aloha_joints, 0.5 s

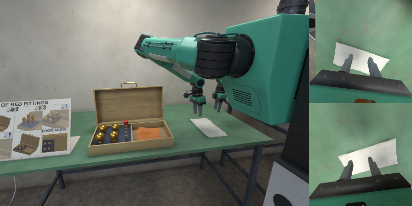R joints 81 36 -103 111 75 -71 1, 506 -106 120, 4 9 -100, -98 22 -2, 45. L joints 100 23 -125 114 84 -52 6, 470 60 122, 1 -9 -100, 99 10 0, 45. Torso joints 721. Base. Camera -374 549 494, 93 -22 -30, -24 -97 -2
[1.738, 0.398, -2.189, 1.987, 1.473, -0.912, 0.104, 0.41, 1.410, 0.630, -1.792, 1.944, 1.307, -1.235, 0.012, 0.41, 0.721, 0.000, 0.000, 0.000]

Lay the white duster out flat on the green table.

[1.678, 0.304, -2.180, 1.857, 1.499, -0.886, -0.083, 0.41, 1.368, 0.586, -1.819, 1.961, 1.257, -1.210, -0.064, 0.41, 0.720, 0.000, 0.000, 0.000]
